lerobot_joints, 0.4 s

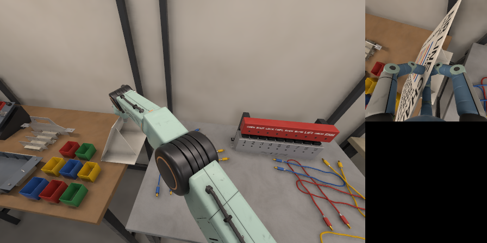R joints -46 56 39 -15 37 151, 606 600 1096, 54 43 -72, 1 -86 -50, 0, tips 0 -10 132, 5 5 132, -5 5 132. Torso joints 301. Base. Camera 54 222 1561, 75 11 -66, 14 -99 0
{"j1.pos": -46.4, "j2.pos": 56.4, "j3.pos": 39.2, "j4.pos": -14.5, "j5.pos": 37.4, "j6.pos": 151.4, "grip.pos": 0, "thumb_x.pos": 0.0, "thumb_y.pos": -10.0, "thumb_z.pos": 132.1, "index_x.pos": 5.1, "index_y.pos": 4.6, "index_z.pos": 131.8, "middle_x.pos": -5.4, "middle_y.pos": 4.6, "middle_z.pos": 132.1, "t1.pos": 300.6, "forward.pos": 0.0, "left.pos": 0.0, "turn_left.pos": 0.0}

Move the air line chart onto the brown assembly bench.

{"j1.pos": -46.3, "j2.pos": 56.3, "j3.pos": 39.6, "j4.pos": -14.4, "j5.pos": 36.9, "j6.pos": 151.4, "grip.pos": 6, "thumb_x.pos": 0.0, "thumb_y.pos": 4.0, "thumb_z.pos": 122.1, "index_x.pos": -12.0, "index_y.pos": -6.4, "index_z.pos": 114.8, "middle_x.pos": 12.6, "middle_y.pos": -6.4, "middle_z.pos": 115.1, "t1.pos": 300.6, "forward.pos": 0.0, "left.pos": 0.1, "turn_left.pos": 0.0}
